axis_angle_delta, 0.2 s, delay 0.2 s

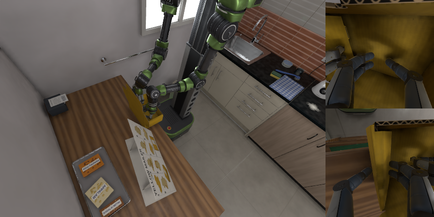R 488 25 878, 14 24 -96, -4 97 24, 36, tips 0 -25 144, 12 28 146, -12 26 146. L 496 146 867, 20 -33 -92, 7 94 -32, 25, tips 0 21 145, 12 -21 147, -12 -21 146. Base. Camera 831 674 1834, -40 -42 -81, -81 57 11

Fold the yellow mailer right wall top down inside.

right position: 0.1 -0.7 -0.1; rotation: -0.99 0.10 -0.04 2.1; gripper: 2.1; thumb: 0.0 0.9 -0.1; index: 0.0 -0.8 0.0; middle: 0.0 -0.8 -0.1
left position: -0.2 0.1 -1.1; rotation: -0.62 0.78 -0.04 0.7; gripper: 4.9; thumb: 0.0 2.4 0.4; index: 0.0 0.1 -0.1; middle: 0.0 0.0 0.0
base: 0.0 0.0 0.0
